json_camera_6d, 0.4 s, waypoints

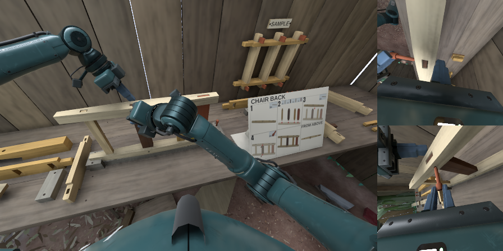R -159 -9 436, -67 6 74, 69 42 60, 15. L -211 -100 513, 43 58 69, -23 -67 71, 0. Base. Head 0 43. Camera 576, 0 -73 -68
{"right": {"position": [-0.159, -0.009, 0.436], "rotation": [0.274, -0.907, 0.319, 0.686, 0.417, 0.596], "gripper": 0.015}, "left": {"position": [-0.211, -0.100, 0.513], "rotation": [-0.876, 0.458, 0.153, -0.228, -0.671, 0.706], "gripper": 0.000}, "base": [0.000, 0.000, 0.000], "head": [-0.001, 0.750]}

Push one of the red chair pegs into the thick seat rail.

{"right": {"position": [-0.159, -0.009, 0.436], "rotation": [0.274, -0.907, 0.319, 0.686, 0.417, 0.596], "gripper": 0.000}, "left": {"position": [-0.211, -0.096, 0.514], "rotation": [-0.876, 0.461, 0.140, -0.234, -0.661, 0.713], "gripper": 0.000}, "base": [0.000, 0.000, -0.001], "head": [0.010, 0.751]}
